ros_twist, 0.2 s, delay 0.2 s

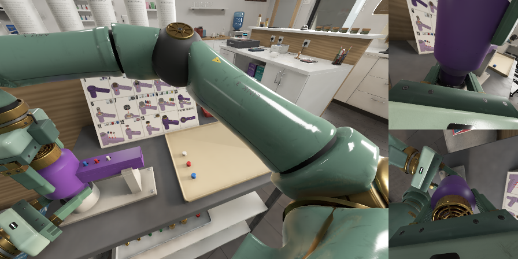R 529 48 152, -1 1 -100, 93 -36 -2, 84. L 532 43 66, 40 -91 -9, -92 -40 0, 53. Base. Head -42 39. Camera 191 -57 409, 58 -52 -62, -67 -75 0

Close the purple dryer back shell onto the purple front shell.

right_twist: {linear: {x: 0.000, y: 0.000, z: 0.000}, angular: {x: 0.00, y: -0.01, z: -0.02}}
right_gripper: {position: 0.099}
left_twist: {linear: {x: 0.000, y: 0.000, z: 0.000}, angular: {x: 0.00, y: 0.00, z: 0.00}}
left_gripper: {position: 0.044}
cmd_vel: {linear: {x: 0.000, y: 0.000}, angular: {z: 0.00}}
head: {pan: 0.00, tilt: 0.00}
